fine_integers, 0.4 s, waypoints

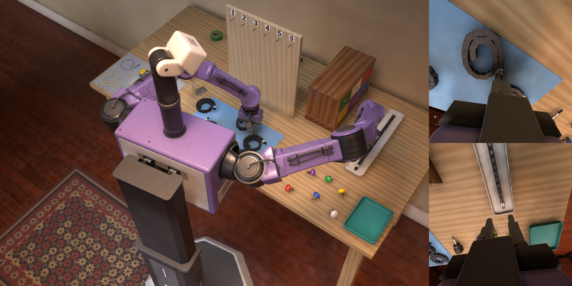R 532 -477 116, -1 0 -100, -19 -98 0, 33. L 511 -25 18, 0 0 -100, 19 -98 0, 2. Base. Camera -662 -608 1597, 52 34 -78, 48 -88 -7
53154,-47693,11620,-31234,3046,117,3310,51149,-2518,1785,31248,2962,-71,187,0,0,0

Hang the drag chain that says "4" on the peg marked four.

48826,-34337,14586,-29136,9736,2208,3309,52491,-2343,12893,29884,7834,-110,37,0,1,3
